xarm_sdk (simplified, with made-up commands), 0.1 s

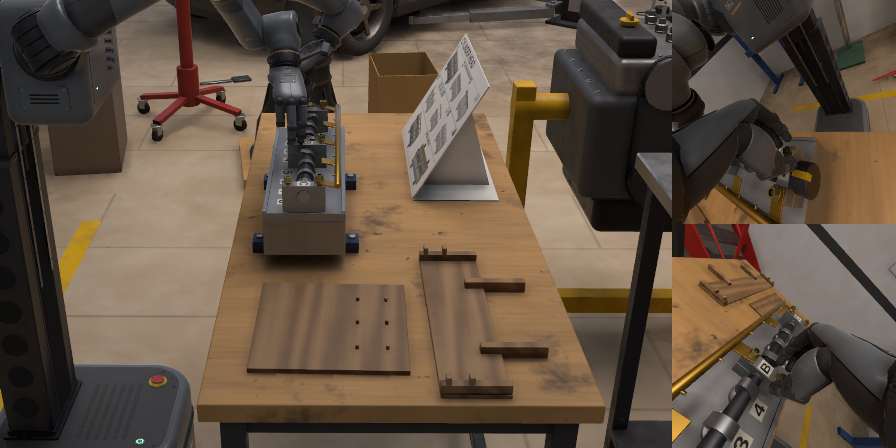R 527 -63 187, 0 -7 -100, 12 -99 7, 25, tips 18 24 124, 25 66 125, 6 65 125, -13 40 66. L 520 150 189, -6 -4 -100, 78 62 -7, 23, tips 16 -26 124, 25 -65 125, 6 -66 125, -13 -40 66. Base. Camera 619 -1825 865, 0 89 -45, 100 1 0
right.set_servo_cartesian([526.5, -62.9, 187.1, 176.0, 0.6, 6.6])
right.set_gripper_position(226)
right.move_thumb(17.8, 23.6, 124.4)
right.move_index(25.2, 65.7, 124.8)
right.move_middle(5.6, 65.5, 125.0)
right.move_ring(-13.1, 39.9, 66.1)
left.set_servo_cartesian([519.7, 150.3, 188.8, -175.7, -0.2, 128.1])
left.set_gripper_position(204)
left.move_thumb(15.7, -25.7, 123.6)
left.move_index(25.1, -64.9, 124.7)
left.move_middle(5.6, -65.6, 124.8)
left.move_ring(-13.1, -39.9, 66.4)
base.move(0.0, 0.0, 0.0)

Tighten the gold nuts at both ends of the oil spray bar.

right.set_servo_cartesian([521.9, -58.4, 202.9, 176.2, -0.1, 30.1])
right.set_gripper_position(181)
right.move_thumb(16.9, 28.4, 123.1)
right.move_index(25.1, 65.3, 124.9)
right.move_middle(5.6, 66.4, 124.9)
right.move_ring(-13.1, 39.9, 67.1)
left.set_servo_cartesian([519.5, 151.3, 204.6, -176.0, 0.2, 154.6])
left.set_gripper_position(183)
left.move_thumb(16.7, -27.7, 123.6)
left.move_index(25.2, -64.3, 125.0)
left.move_middle(5.6, -64.6, 124.9)
left.move_ring(-13.3, -39.9, 66.5)
base.move(-0.1, 0.0, 0.0)
